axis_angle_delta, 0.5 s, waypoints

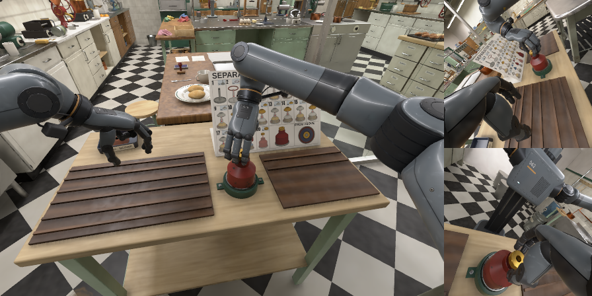R 551 -32 134, -1 3 -100, -96 29 2, 44, tips 17 17 123, 26 77 125, 6 77 125, -15 77 121. L 491 252 171, 1 -1 -100, -70 71 -1, 58, tips 17 -9 124, 27 -84 125, 6 -84 125, -13 -40 66. Base. Head 3 40. Camera 136 5 494, 77 4 -64, 6 -100 0

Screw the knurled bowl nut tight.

right position: 0.2 0.2 0.1; rotation: -0.01 -0.02 1.00 45.5; gripper: 4.4; thumb: 0.0 0.0 0.0; index: 0.0 0.0 -0.1; middle: 0.0 0.0 -0.1; ring: 0.0 0.0 0.0
left position: 0.0 0.0 0.0; gripper: 5.8; thumb: 0.0 0.0 0.0; index: 0.0 -0.1 0.0; middle: 0.0 0.0 0.0; ring: 0.0 0.0 0.0
base: 0.0 0.0 0.0
head: -0.1 0.0
